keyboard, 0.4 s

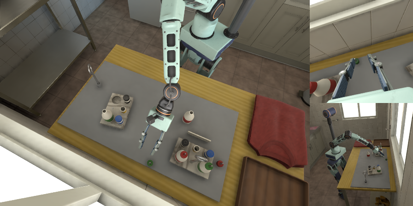R -18 683 108, -34 68 -65, -89 0 46, 49. Base. Camera 803, 2 90 43, 100 -2 0

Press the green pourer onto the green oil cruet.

> d20 f24 s29 k1 q4
